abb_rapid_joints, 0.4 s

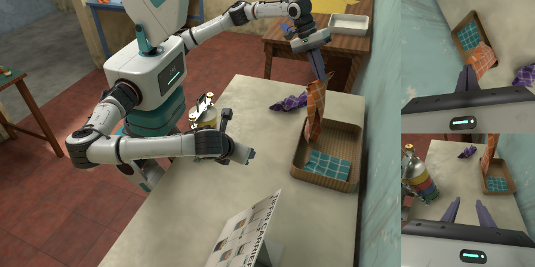R joints 124 63 -118 88 -36 70 -63, 506 -237 228, 14 69 -71, 98 -20 0, 49. L joints 116 23 -99 57 104 -74 -80, 685 147 300, 47 -21 -86, -78 35 -52, 3. Torso joints 286. Base. Camera 661 -837 855, -33 67 -66, 92 39 -6
T_ROB_R: MoveAbsJ [124.0,63.0,-118.2,88.2,-36.2,69.5,-62.8], vmax, fine, tool0;
T_ROB_R: g_MoveTo 49.4;
T_ROB_L: MoveAbsJ [116.5,23.5,-98.8,56.6,104.1,-74.2,-80.1], vmax, fine, tool0;
T_ROB_L: g_MoveTo 2.8;
Set_torso [285.5];
Set_base [0.0,0.0,0.0];

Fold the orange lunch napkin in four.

T_ROB_L: MoveAbsJ [115.7,23.3,-99.0,56.6,103.2,-72.9,-79.9], vmax, fine, tool0;
T_ROB_L: g_MoveTo 0.0;
